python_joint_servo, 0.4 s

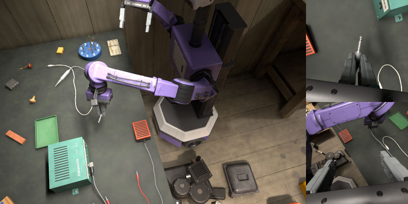R joints 135 4 124 56 66 122 -35, 386 85 370, 32 58 -75, 91 -41 7, 94. L joints 139 25 50 61 75 124 42, 594 284 120, 12 25 -96, 89 -45 -1, 12. Torso joints 452. Base. Camera 515 812 981, -15 -51 -85, -96 27 1
right.servo_j([2.358, 0.062, 2.157, 0.977, 1.159, 2.128, -0.606])
right.gripper.move(0.094)
left.servo_j([2.423, 0.435, 0.879, 1.064, 1.302, 2.158, 0.731])
left.gripper.move(0.012)
torso.move(0.452)
base.move(0.000, 0.000, 0.000)

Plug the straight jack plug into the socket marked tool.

right.servo_j([2.359, 0.062, 2.156, 0.976, 1.159, 2.129, -0.606])
left.servo_j([2.429, 0.580, 0.895, 1.129, 1.319, 2.014, 0.408])
left.gripper.move(0.000)
